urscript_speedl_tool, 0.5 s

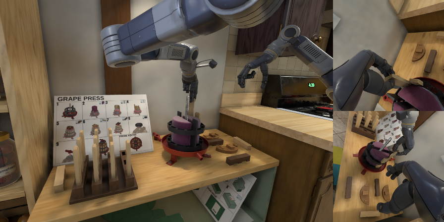R 387 40 719, 0 100 0, -99 0 13, 69, tips 15 4 124, 24 89 126, 6 88 125, -10 40 66, -21 39 59. L 131 123 781, -1 100 4, -32 3 -95, 7, tips 14 -34 124, 24 -55 125, 6 -56 125, -10 -43 56, -22 -42 51. Base. Camera 383, 1 23 97, 100 -4 0

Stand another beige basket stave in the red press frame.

speedl(in_tool([0.000, 0.000, 0.000, 0.00, 0.00, 0.00]), a=5) # right
rq_move(71) # right
set_thumb([0.000, 0.000, 0.000]) # right
set_index([0.000, 0.000, 0.000]) # right
set_middle([0.000, 0.000, 0.000]) # right
set_ring([0.000, 0.000, 0.000]) # right
set_little([0.000, 0.000, 0.000]) # right
speedl(in_tool([0.001, 0.004, 0.089, 0.00, 0.00, 0.00]), a=5) # left
rq_move(255) # left
set_thumb([0.003, 0.000, 0.001]) # left
set_index([0.000, 0.000, 0.000]) # left
set_middle([0.000, 0.000, 0.000]) # left
set_ring([0.000, 0.000, 0.000]) # left
set_little([0.000, 0.000, 0.000]) # left
set_base([0.000, 0.000, 0.000])
